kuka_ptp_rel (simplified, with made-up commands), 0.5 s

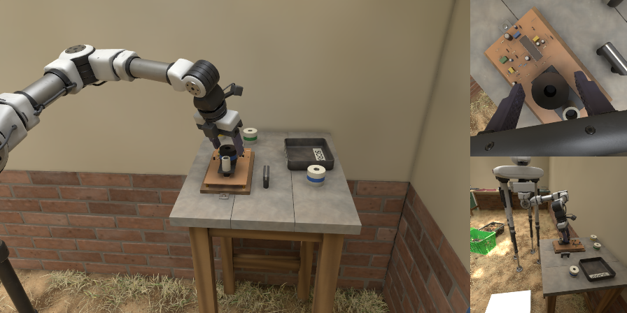R joints -64 102 88 110 100 87 -88, 769 120 90, 30 25 -92, 66 -75 1, 66. Torso joints 542. Camera 590 -670 496, 21 85 -47, 97 -26 -3

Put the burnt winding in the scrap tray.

PTP_REL {A1 0.25, A2 -1.10, A3 1.72, A4 0.37, A5 1.66, A6 -1.02, A7 -0.82}
GRIP(53.3)
